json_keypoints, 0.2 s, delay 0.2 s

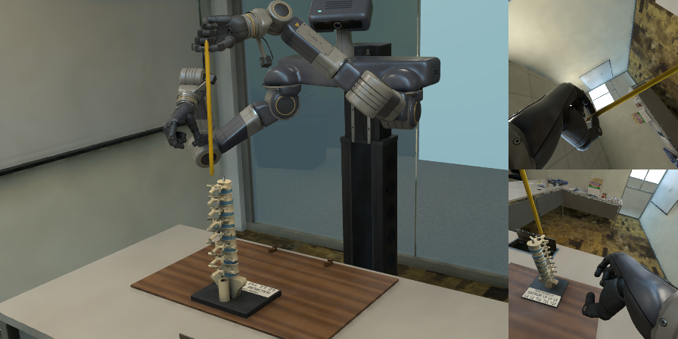R 532 -209 371, 9 42 -90, 99 -8 6, 20, tips 17 23 107, 17 71 107, 6 44 74, -10 40 66, -21 39 60. L 670 4 662, 93 31 -19, -32 95 0, 0, tips 19 -34 106, 19 -54 108, 6 -44 65, -10 -42 58, -22 -41 53. Base. Camera 1765 1023 780, -75 -61 -27, -62 78 -6
{"right": {"points": [521.5, -259.9, 479.0, 512.3, -207.8, 369.4, 551.9, -211.1, 371.8], "thumb": [16.7, 22.6, 106.7], "index": [17.1, 71.1, 107.3], "middle": [6.3, 43.7, 73.9], "ring": [-9.8, 40.3, 66.0], "little": [-21.5, 38.9, 59.9]}, "left": {"points": [557.9, -33.2, 685.1, 666.4, 13.6, 662.1, 672.8, -5.4, 662.2], "thumb": [18.7, -34.4, 106.5], "index": [18.9, -53.9, 108.1], "middle": [6.1, -44.3, 65.4], "ring": [-10.1, -42.1, 58.3], "little": [-21.8, -40.6, 52.7]}, "base": [0.0, 0.0, 0.000]}

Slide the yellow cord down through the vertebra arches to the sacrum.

{"right": {"points": [521.5, -259.9, 479.0, 512.2, -207.9, 369.4, 552.0, -211.1, 371.8], "thumb": [16.8, 22.5, 106.7], "index": [17.1, 71.3, 107.4], "middle": [6.3, 43.8, 74.1], "ring": [-9.8, 40.5, 65.9], "little": [-21.3, 38.9, 59.9]}, "left": {"points": [556.9, -29.3, 682.0, 665.5, 17.6, 659.6, 671.9, -1.5, 659.6], "thumb": [18.9, -38.9, 104.8], "index": [20.2, -48.9, 105.1], "middle": [6.1, -44.7, 63.9], "ring": [-10.1, -42.5, 56.8], "little": [-21.2, -41.1, 52.3]}, "base": [-0.2, -0.2, 0.000]}
